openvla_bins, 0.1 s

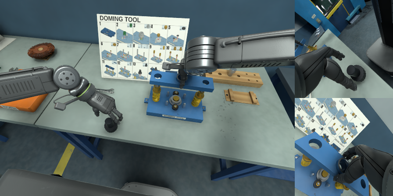R 128 -70 519, 0 59 80, 16 -79 59, 50, tips 13 7 105, 21 69 105, 6 69 105, -9 36 47, -18 36 43. L -150 74 530, 0 59 80, -96 -24 17, 78, tips 12 6 105, 20 -84 106, 6 -84 106, -8 -34 55, -18 -33 50. Base. Head 9 53. Camera 548, 0 -60 -80

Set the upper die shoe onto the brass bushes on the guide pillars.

128 132 132 128 128 128 110 128 128 128 128 128 128 128 128 128 128 128 128 128 128 128 128 128 128 128 128 128 248 128 128 128 128 128 128 128 128 128 128 128 128 128 128 128 128 128 128 128 128
